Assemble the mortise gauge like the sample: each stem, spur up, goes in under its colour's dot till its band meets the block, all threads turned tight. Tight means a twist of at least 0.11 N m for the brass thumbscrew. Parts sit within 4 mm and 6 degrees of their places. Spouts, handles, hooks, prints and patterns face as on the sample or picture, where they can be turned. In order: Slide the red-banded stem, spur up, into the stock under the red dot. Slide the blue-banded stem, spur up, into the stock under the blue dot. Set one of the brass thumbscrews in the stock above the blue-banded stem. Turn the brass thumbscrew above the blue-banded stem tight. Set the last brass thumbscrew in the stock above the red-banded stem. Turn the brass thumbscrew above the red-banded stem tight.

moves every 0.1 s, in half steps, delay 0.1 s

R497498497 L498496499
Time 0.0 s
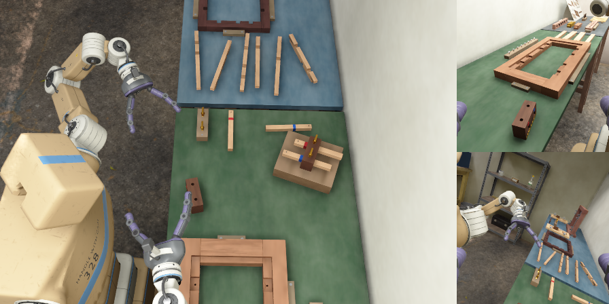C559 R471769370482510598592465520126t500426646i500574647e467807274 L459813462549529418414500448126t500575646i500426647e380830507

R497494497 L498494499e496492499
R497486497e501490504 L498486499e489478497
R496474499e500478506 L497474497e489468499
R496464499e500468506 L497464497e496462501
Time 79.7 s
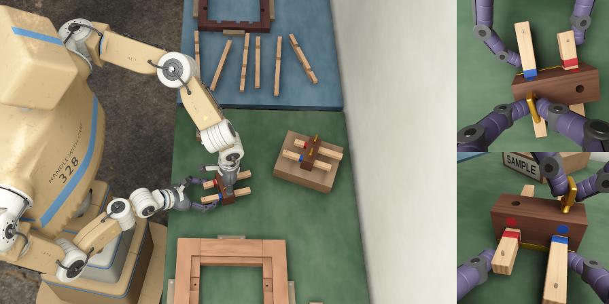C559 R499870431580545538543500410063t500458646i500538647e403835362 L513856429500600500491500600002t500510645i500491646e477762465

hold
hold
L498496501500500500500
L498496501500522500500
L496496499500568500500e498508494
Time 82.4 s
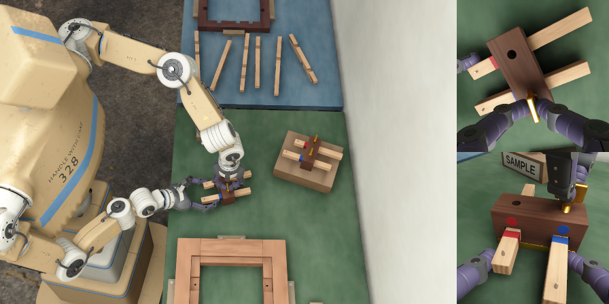C559 R499870431581545538543500409063t500458646i500538647e403834363 L513856429500600500599500488002t500510646i500491646e477762464

hold
hold
L496496501500550500500e499506496
L496496501500598500500
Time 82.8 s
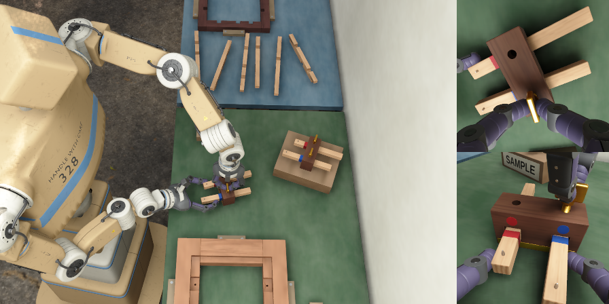C559 R499870431581546538542500409063t500458646i500538647e403834362 L513856428500600500599500485002t500510646i500491646e477762464

L496496501500618500500e497502497
L498496501500612500500e498510494
L498496501500572500500
L496496499500528500500
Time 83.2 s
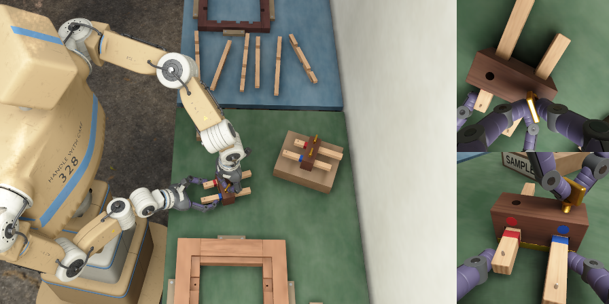C559 R499870431581545538543500409063t500458646i500538647e403834362 L513856429500600500559500419002t500510646i500491646e477762464

hold
hold
hold
L496496501500548500500e499502496
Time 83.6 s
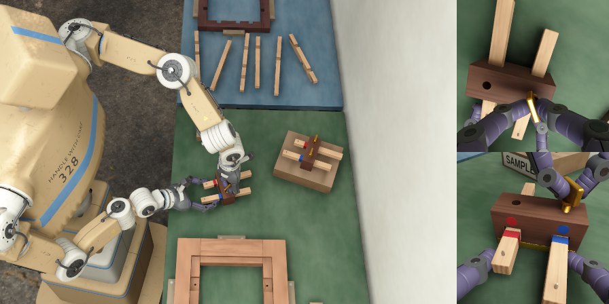C559 R499870431581546538543500409063t500458646i500538647e403834362 L513856428500600500554500416002t500510646i500491646e477762464

L496496501500598500500e499500496
L496496501500620500500e501504498
L496496501500612500500
L496498501500574500500e499504496
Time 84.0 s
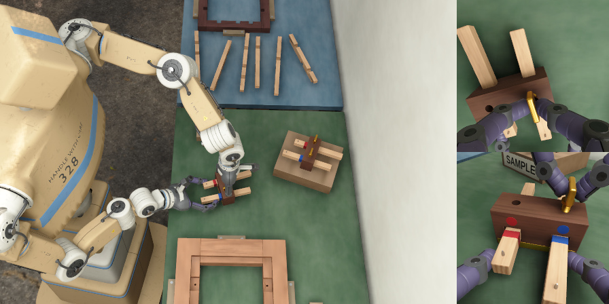C559 R499870431581546538543500410063t500458646i500538647e403834362 L513856429500600500492500400002t500510646i500491646e477762464

hold
hold
hold
hold
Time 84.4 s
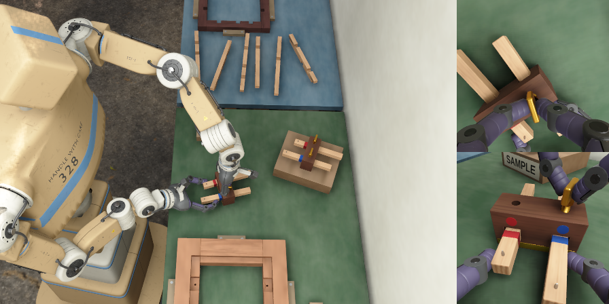C559 R499870431581546538543500410063t500458646i500538647e403834362 L513856429500600500471501404002t500510646i500491646e477762464

L496496499500548500500e498500494
L496496499500596500500
L496496499500616500500
L496496501500610500500
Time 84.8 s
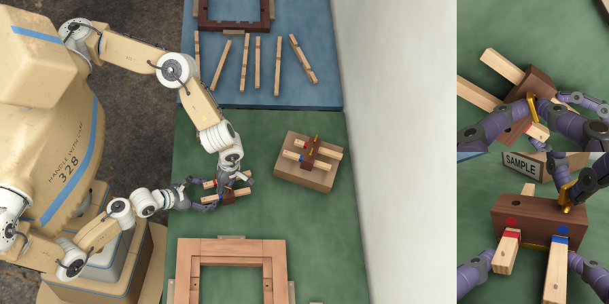C559 R499870431581546538543500410063t500458646i500538647e403834363 L513856428500600500425501434002t500510646i500491646e477760464

L496496501500568500500
L498496501500526500500
hold
hold
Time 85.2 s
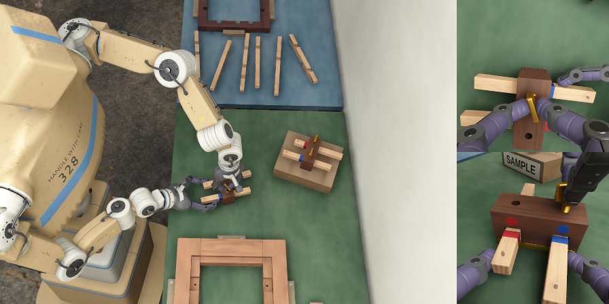C559 R499870431581545538543500410063t500458646i500538647e403834363 L513856428501600500409501459002t500510646i500491646e476758463

L496496501
L496496501500490500500t500494498i500508497
L496496501500468500500t500499500i500501500
L496494501500440500500t500502500i500498500
L496492499500414500500t500504500i500496500
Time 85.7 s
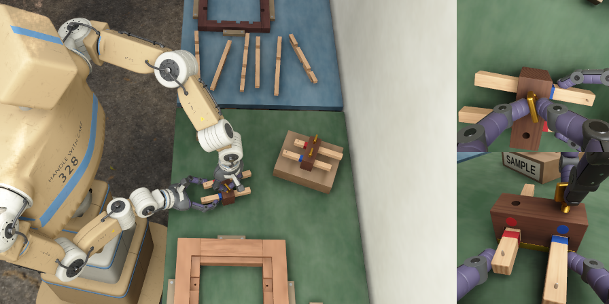C559 R499870431581546538543500410063t500458646i500538647e403834363 L513856428500600500416500446004t500510646i500490647e477759464

L496490499500396500500t500510500i500491499
L496490501500390500500t500513500i500485499
L496492501500390500500i500489500
L498494501500390500500i500494500
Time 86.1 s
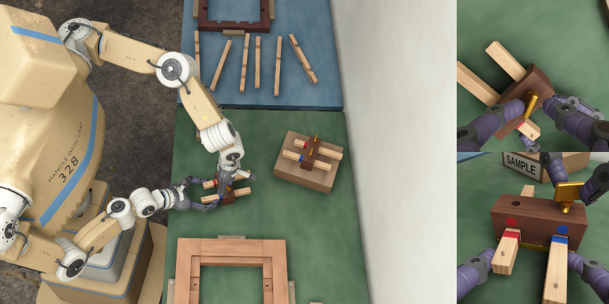C559 R499870431581545538543500410063t500458646i500538647e403834362 L513854428500600500475500403026t500522646i500479646e477762465

L496498501500390500500
L496498501502392499500
L496498501502392499500
L496496501500390500500e499510496
